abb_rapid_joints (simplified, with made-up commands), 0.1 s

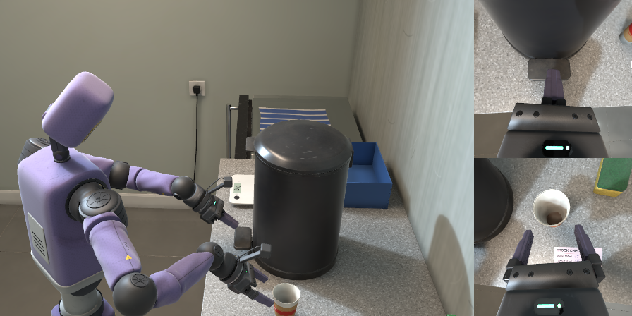R joints 102 114 -117 127 -150 54 72, 284 -438 1012, 59 -43 -68, -59 -81 0, 68. L joints 59 -3 -73 81 -151 53 30, 404 -194 1003, 50 -61 -61, -78 -63 -1, 0. Torso joints 431. Camera -371 -1038 1930, 58 62 -53, 73 -68 0
T_ROB_R: MoveAbsJ [102.2,113.6,-117.0,126.7,-150.2,53.5,71.8], v10, fine, tool0;
T_ROB_R: g_MoveTo 68.0;
T_ROB_L: MoveAbsJ [59.4,-2.9,-72.7,80.9,-150.7,53.1,29.7], v10, fine, tool0;
T_ROB_L: g_MoveTo 0.0;
Set_torso [431.4];

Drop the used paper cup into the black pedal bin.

T_ROB_R: MoveAbsJ [102.8,107.7,-122.1,119.0,-153.1,48.9,76.2], v400, fine, tool0;
T_ROB_L: MoveAbsJ [59.4,-2.9,-72.7,81.0,-150.7,53.2,29.7], v10, fine, tool0;
